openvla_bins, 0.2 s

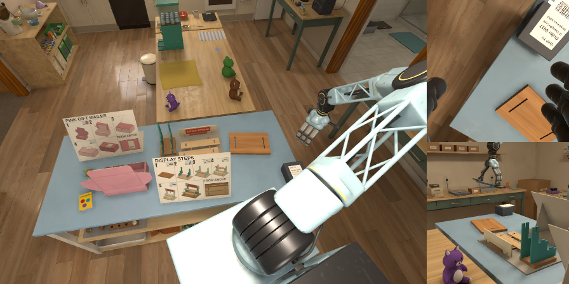R 550 -54 1179, 8 53 84, -76 58 -30, 127, tips 0 -77 176, 30 73 178, 0 73 178, -30 73 178. Camera 1215, 0 -59 -80

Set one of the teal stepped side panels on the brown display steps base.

119 101 147 136 115 85 186 128 132 128 128 122 128 128 122 128 128 122 128
